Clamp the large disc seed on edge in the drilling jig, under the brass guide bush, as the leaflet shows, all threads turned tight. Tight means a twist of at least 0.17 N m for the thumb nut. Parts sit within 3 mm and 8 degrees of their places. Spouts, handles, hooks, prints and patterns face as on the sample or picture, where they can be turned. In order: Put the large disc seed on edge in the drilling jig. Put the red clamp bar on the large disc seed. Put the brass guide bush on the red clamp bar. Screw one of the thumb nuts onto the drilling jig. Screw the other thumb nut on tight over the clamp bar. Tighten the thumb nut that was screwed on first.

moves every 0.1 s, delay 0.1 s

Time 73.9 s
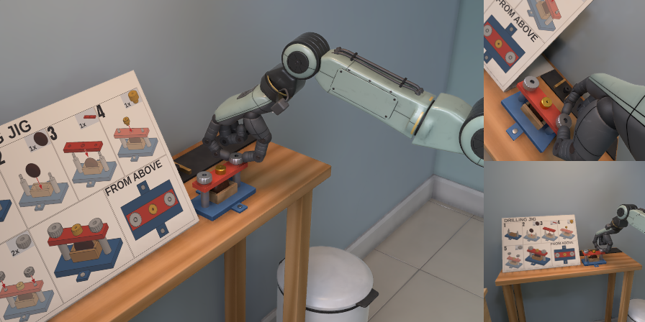C531 R496684556500600500409500541009t521537628i529576631m508553577r486550569e601643511

R500500498500515500500
R500500499500515500500
R500500499500514500500
R500500499500514500500t508522489
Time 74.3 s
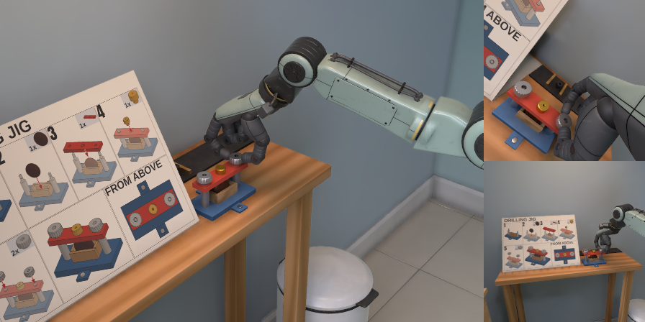C531 R496684556500600500420500559009t520537628i529576631m508554576r486552568e601643509

R500500499500515499500
R500500499500515499500
R500500499500515500500t509522489i499478486
R500500499500515500500
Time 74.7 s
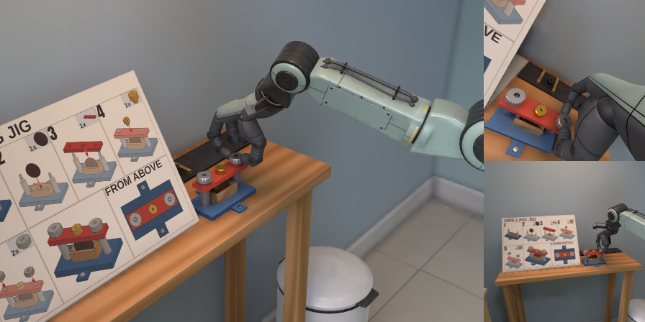C531 R496684556500600500434500575009t519537628i529576631m508554576r486552568e600643508

R500500500500515499500
R502500500500515499500t510522489i504478487
R502500500500515500500
R503500500500515500500
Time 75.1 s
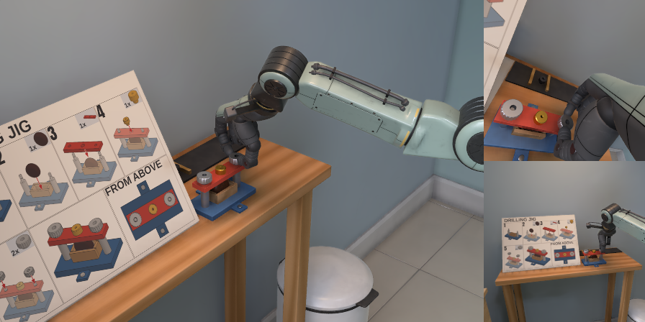C531 R496684555500600500451500587010t519536628i523577631m508554576r486552568e596642507

R503500500500513499500
R503500501500511499500
hold
R503500501500504499500
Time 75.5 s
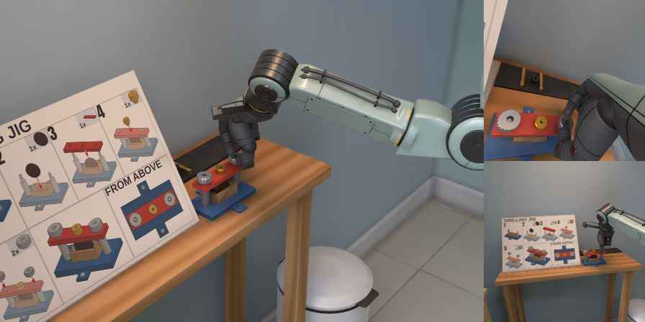C531 R496684555499600500465499594010t519536628i524577631m508554576r486552568e593641507

hold
hold
R500500500500500500500
hold
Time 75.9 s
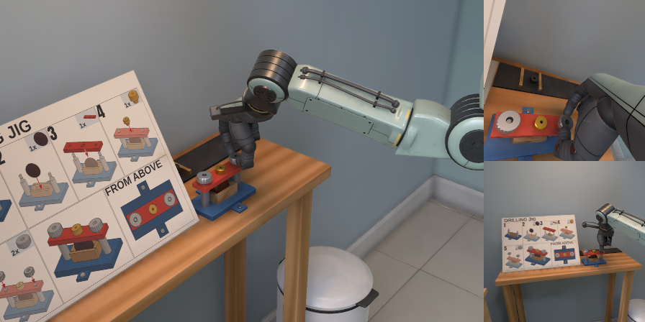C531 R496684555500600501466499594010t520536628i525577631m508554576r486552568e593641507

Rt511523489i503479487
hold
Rt505514494i499486492
Rt497502499i493497499
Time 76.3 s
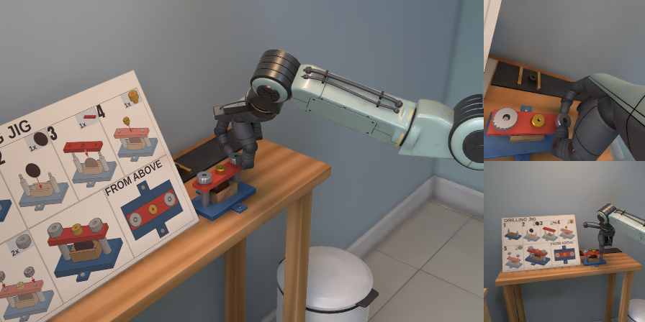C531 R497684556500600501466499594010t524536628i533575631m508554576r486552568e594641507

Rt497499500i494501501
Rt499499500i498501500
Rt501499500i500501500
R500500500t501498500i500501500
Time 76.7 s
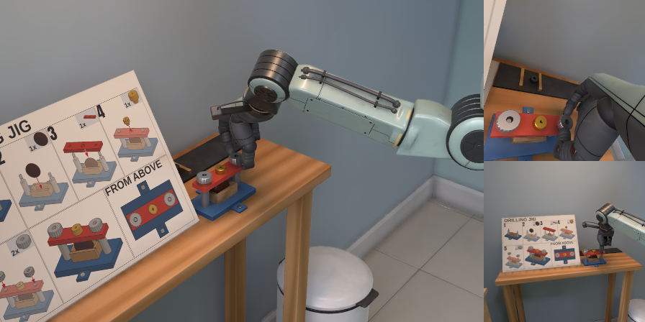C531 R496684555499600501466499594012t519535628i525578631m508554576r486552568e593641507

R500500500t501495501i500505500
Rt502491501i498510499m500499506r500498505
Ri498507499m500498509r500499506
Rt502497499m500498509r500499506
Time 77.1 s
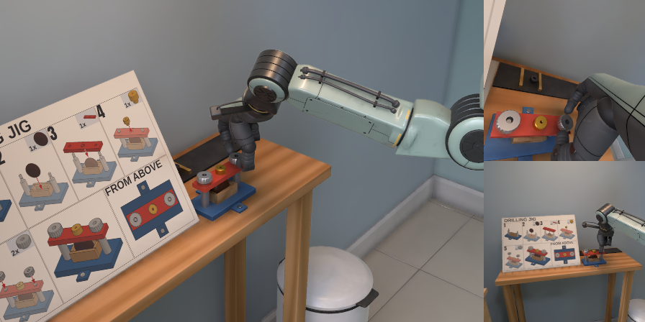C531 R496684555500600501466499594024t521526629i523586631m508553581r486551572e593641507

Rt501501499i499500500m500500507r500499506
Rm500501505r500498505
R500498500i500499500r500498504
R501492500500502499500
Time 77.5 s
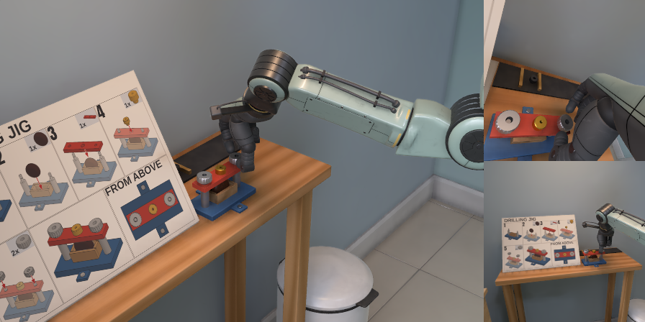C531 R496684555500600501466499594024t522527628i522586631m508553588r486549578e593641507

R501488499500500499500
R496489494500493500500r500500501
R491494489500488500500
R489497487500485500500
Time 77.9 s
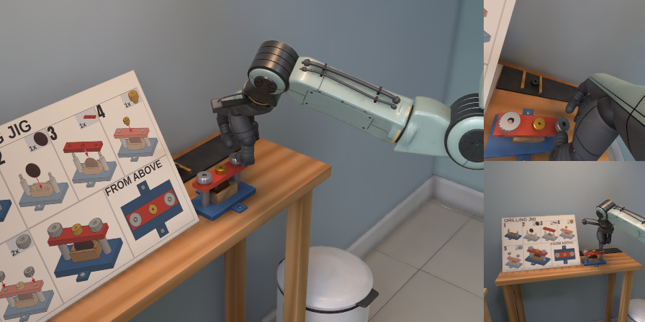C531 R494680553501600501458500591023t522527628i523585631m508553589r486548580e592641507

R488499486500484500500
R488500486499484500500
R488500486499484500500
R488500487500484501500
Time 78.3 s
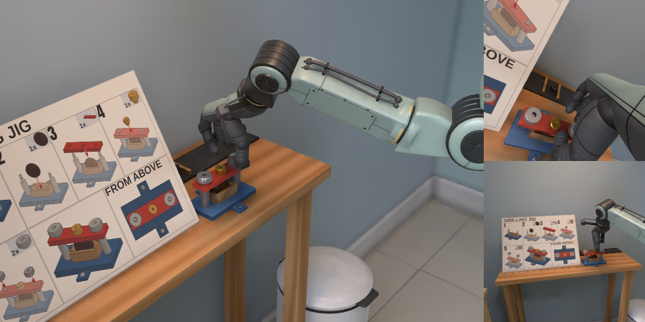C531 R489679547501600500437500578023t522527628i523585631m508553589r486548580e593641506

R488500487500484501500
R489500486500484500500
R489501487499484500500
R490505488499486500500
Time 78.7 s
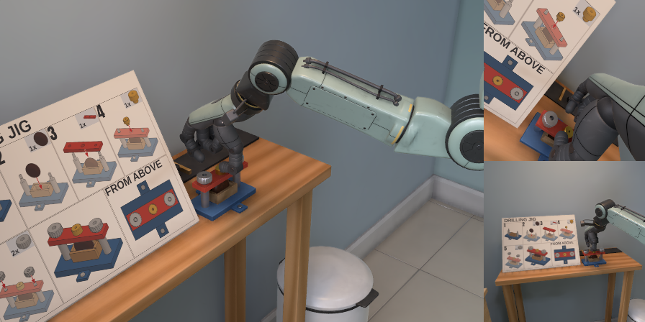C531 R484679541501600501422500562023t522527628i523585631m508553589r486548580e592641506

R492508491500490500500
R496511496500494501500
R499510499
R501506500
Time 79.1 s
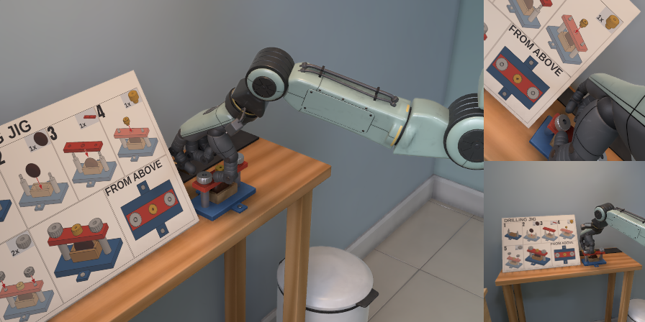C531 R481684538500600501414500551023t522527628i523585631m508553589r486548580e592641506

hold
R500500500
hold
Rt500502500i500497500
Rt500505500i500495500
Ri500495500
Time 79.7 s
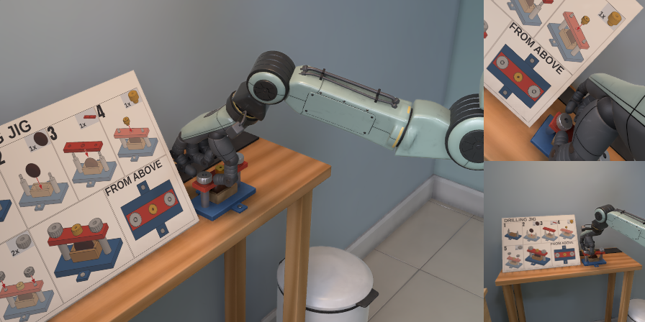C531 R482684538500600501414500551021t522528628i523584631m508553589r486548580e592641506

Ri500495500
Rt500502500i500495500
Ri500495500
Rt500502500i500500499
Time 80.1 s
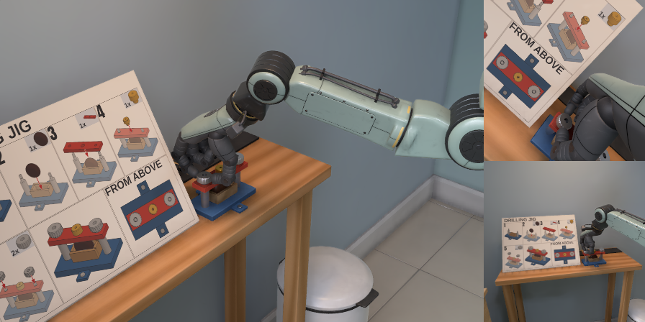C531 R481684538500600501414500551014t522533628i523578631m508553589r486548580e592641506

Rt500503500i500501499
Rt501505498i501492497m500500499r500500499
Rt502513494i503483493m500500496r500500496
Rt503520490i505476488
Rt502521491m500500496r500500496
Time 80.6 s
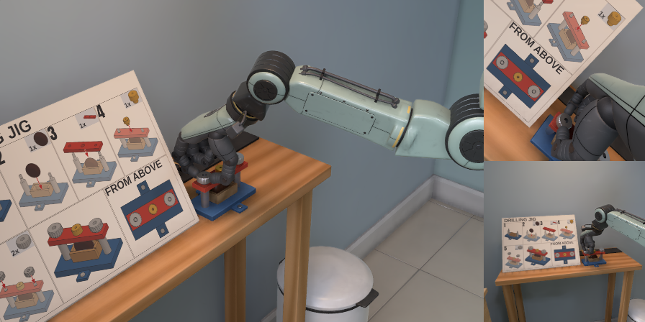C531 R481684539500600501414500551010t523535628i523576630m508553587r486548577e592641506

Rt502522490i505477488m500500496r500500497
Rm500500496r500500497
Rm500500496r500501497
Ri505477487m500500496r500501497
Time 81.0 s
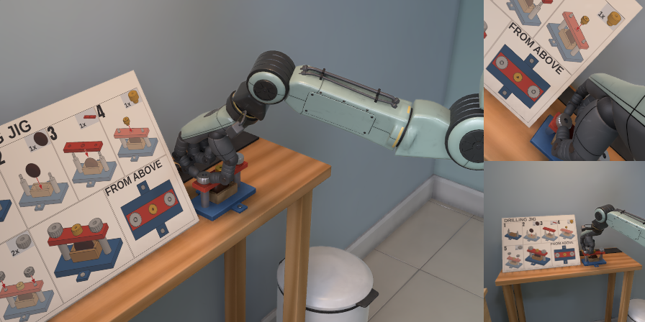C531 R481684538500600501414500551010t522536628i523576631m508553582r486549573e592641506

R500500500500501500500
R500500500500504500500m500500497r500501497
R500500500500508500500
R501500500500512500500m500501498r500501498
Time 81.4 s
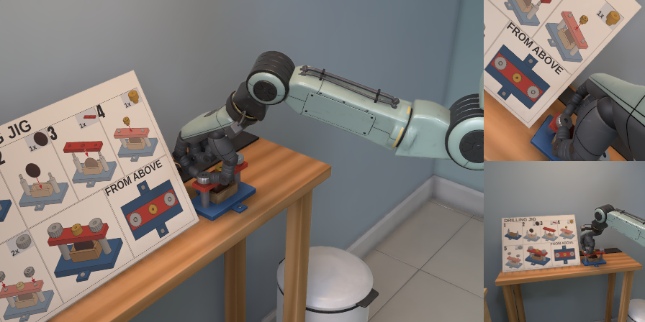C531 R481684538500600500416500554010t522536628i523576631m508553578r486550570e592641506

R501500500500514499500r500501498
R501500500500514499500
R501500500500514500500
R501500500500514500500
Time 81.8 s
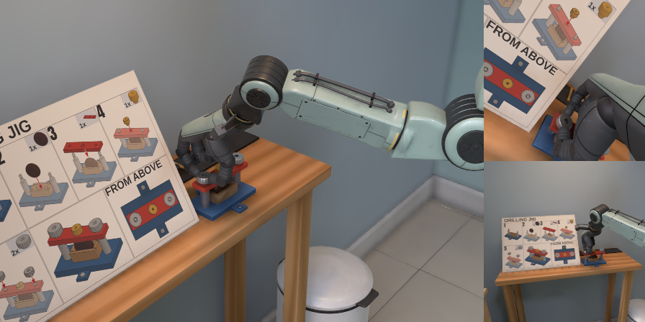C531 R482684538500600500428500569010t521536628i523576631m508554576r486551567e590640505

R501500500500515500500
R501500500500515500500
R501500500500515499500
R501500500500515499500
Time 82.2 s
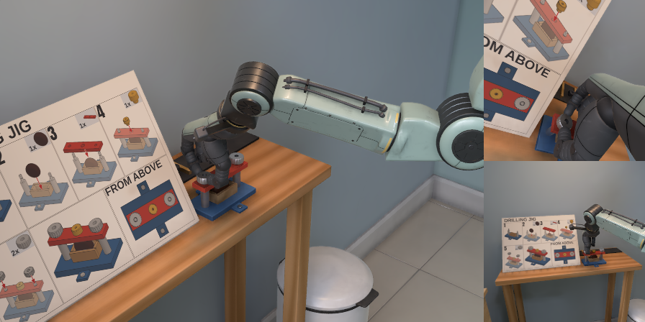C531 R481684538500600501444499583010t519536628i523576631m508554576r486551567e587639504

R502500500500515500500
R502500500500515500500t508522489r500501500
R502500500500515499500
R501500499499515499500
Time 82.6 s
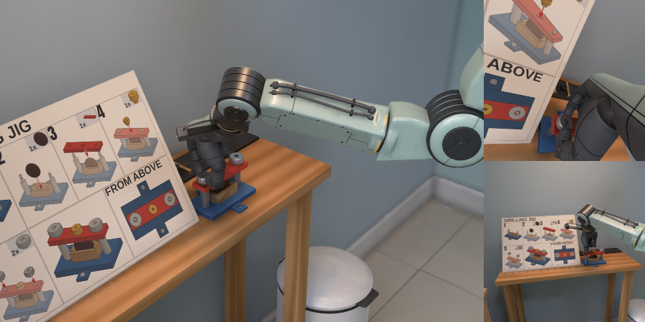C531 R482684538500600501466499594010t518536628i523576631m508554576r486552567e581637502

R501500499499514500500
R501500499500514500500
R501500499500514500500
R501500499500512500500
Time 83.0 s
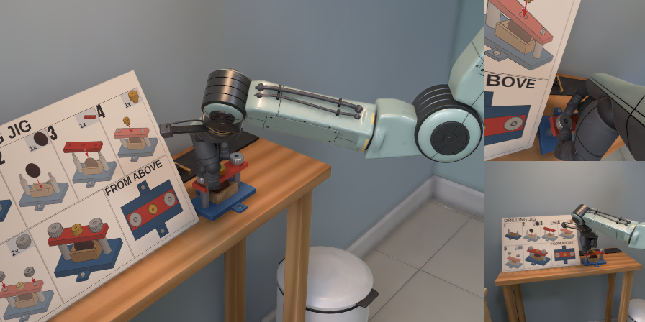C531 R482684538500600501484499599010t518536628i524575631m508554576r486552567e577635502

R500500499500509500500
hold
hold
Rt508520491i504482490
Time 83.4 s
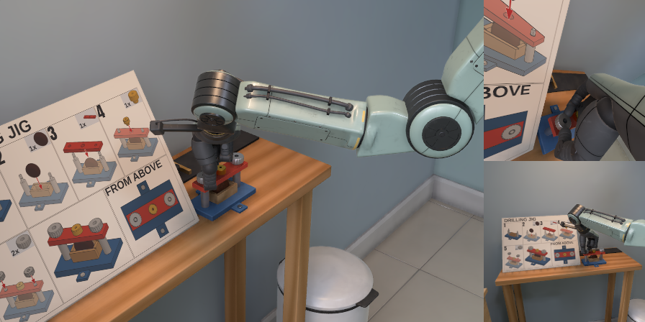C531 R482684538500600501496499600010t518536629i524575631m508554576r486552567e574633502

Rt503508497i501492497
Rt500499500i499500500
Ri499500500
Rt500499500i500501500
Rt501498500
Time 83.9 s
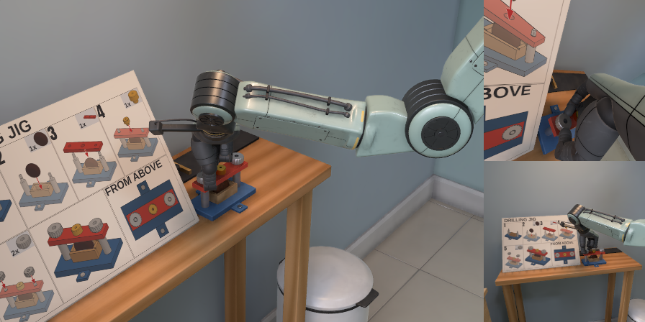C531 R482684538500600501497499600012t517535629i524577631m508554576r486552567e573633502

Rt501497500i500502499
Rt502493501i499507499m500499503r500499502
Rt502492500i498510499m500499507r500497507
Rt503495500i499507500m500500507r500497508
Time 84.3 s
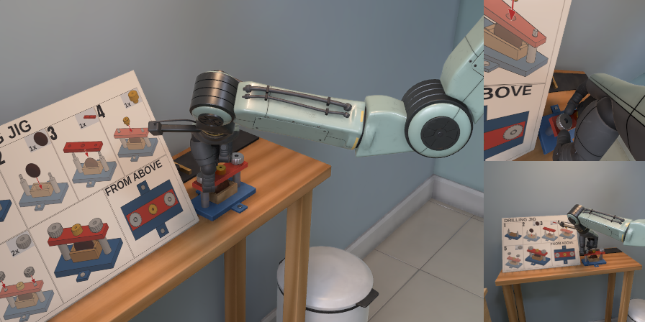C531 R482684538500600501497499600019t519529629i523582630m508553578r486551568e573633502

Rt503499499i500502500m500500507r500498508
Rt502501500m499500506r500499505
Rm499499505r500500504
hold
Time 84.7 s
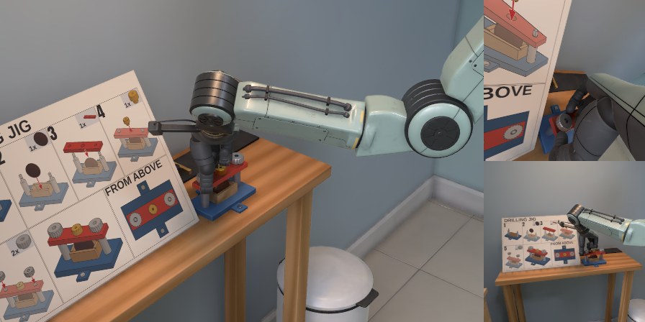C531 R482684538500600501497499600024t522527629i523586630m508553587r486548578e573633502

R500499500m500500502
R500495500
R500490500500499500500
R500489500500494500500
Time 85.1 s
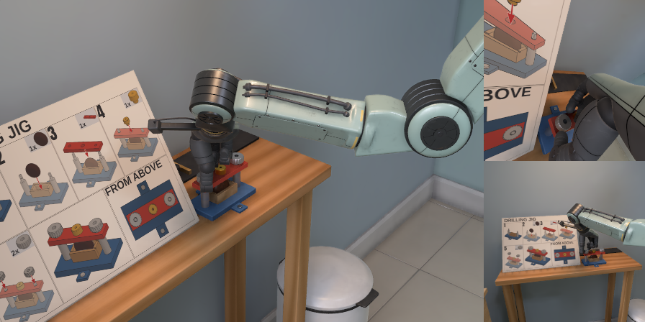C531 R482683538500600501496499600023t522527629i523586630m508553590r486549579e573633502

R500493500500489499500
R500496501500486499500
R500498501500484500500
R500499500499483501500
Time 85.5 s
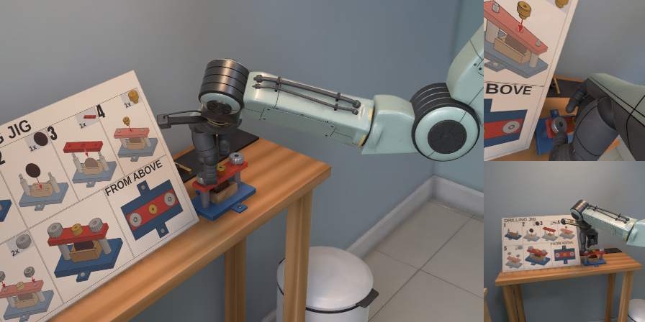C531 R482680538501600501479499598023t522527629i523586630m508553590r486549579e576634502

R500499500500483500500
R500499501500484500500
R500500501500484500500
R500500500500484501500
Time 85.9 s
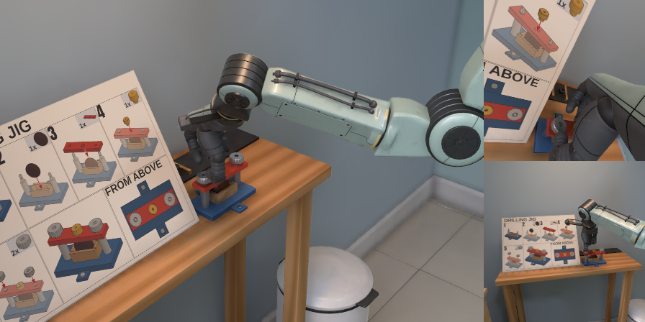C531 R482679538501600501452500588023t522527629i523586630m508553590r486549579e584638503

R500500500500484501500
R500500500499483500500
R500501501499483500500
R500502501500484500500
